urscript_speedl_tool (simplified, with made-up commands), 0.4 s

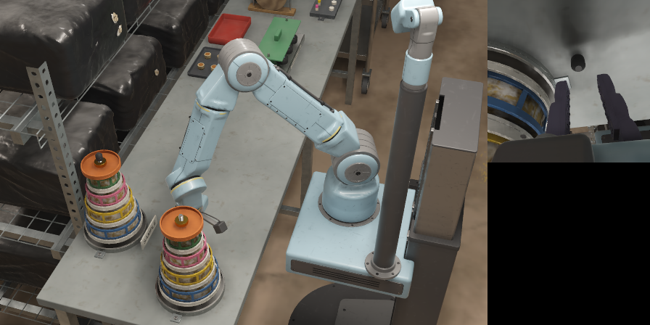R -172 1324 1163, 0 100 0, 30 0 95, 28. Base. Camera 1382, -2 68 74, 100 3 0

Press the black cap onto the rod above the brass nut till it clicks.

speedl(in_tool([0.003, 0.003, 0.076, 0.00, 0.00, 0.00]), a=5)
rq_move(154)
set_base([0.000, 0.000, 0.000])
